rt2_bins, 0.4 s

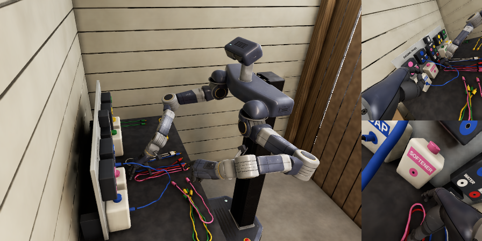R 600 24 31, 1 0 -100, 100 6 1, 96, tips 17 -11 123, 23 105 124, 6 99 126, -10 40 66, -22 40 60. L 409 425 335, 13 -32 -94, -75 58 -30, 0, tips 32 -78 94, 29 -110 121, 5 -40 64, -10 -38 58, -22 -38 54. Base. Camera 669 1105 1014, -23 -83 -51, -97 25 2

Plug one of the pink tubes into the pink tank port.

0 128 128 133 128 128 128 0 127 128 128 128 129 128 128 130 128 128 128 128 128 128 128 128 128 128 128 128 128 255 128 128 128 128 128 128 128 128 128 128 128 128 128 128 128 128 128 128
